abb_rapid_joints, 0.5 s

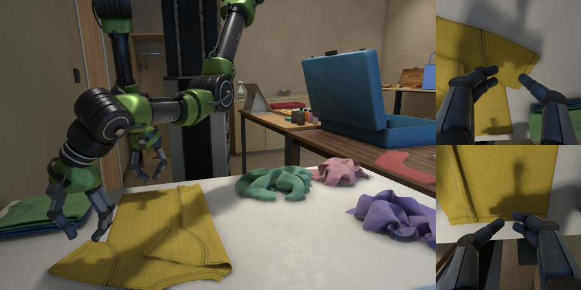R joints -23 -19 122 41 -100 99, 289 -57 868, -1 0 -100, 38 -92 0, 12, tips 0 -15 146, 12 14 147, -12 14 147. L joints -22 28 66 35 -74 117, 607 -52 870, 0 0 -100, 16 -99 0, 34, tips 0 26 146, 12 -25 147, -12 -25 147. Torso joints 678. Base. Camera 1034 303 1149, -95 -19 -24, -18 98 -4
T_ROB_R: MoveAbsJ [-22.7,-19.1,121.9,40.9,-99.7,98.6], vmax, fine, tool0;
T_ROB_R: g_MoveTo 12.0;
T_ROB_R: Set_thumb [0.0,-15.1,145.6];
T_ROB_R: Set_index [11.5,14.0,146.6];
T_ROB_R: Set_middle [-11.5,13.9,146.6];
T_ROB_L: MoveAbsJ [-21.5,27.9,66.4,34.8,-74.3,117.4], vmax, fine, tool0;
T_ROB_L: g_MoveTo 33.8;
T_ROB_L: Set_thumb [0.0,25.9,145.6];
T_ROB_L: Set_index [11.5,-24.8,146.8];
T_ROB_L: Set_middle [-11.5,-25.2,146.8];
Set_torso [677.9];
Set_base [0.0,0.0,0.0];

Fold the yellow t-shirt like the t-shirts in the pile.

T_ROB_R: MoveAbsJ [-8.2,-18.0,118.5,40.3,-107.4,86.0], vmax, fine, tool0;
T_ROB_R: g_MoveTo 11.9;
T_ROB_R: Set_thumb [0.0,-15.2,144.9];
T_ROB_R: Set_index [11.5,14.3,146.4];
T_ROB_R: Set_middle [-11.5,14.7,146.4];
T_ROB_L: MoveAbsJ [-23.5,34.6,52.3,37.6,-71.1,108.7], vmax, fine, tool0;
T_ROB_L: Set_thumb [0.0,25.8,145.5];
T_ROB_L: Set_index [11.5,-24.9,146.8];
T_ROB_L: Set_middle [-11.5,-25.4,146.7];
Set_base [-0.1,0.1,0.0];
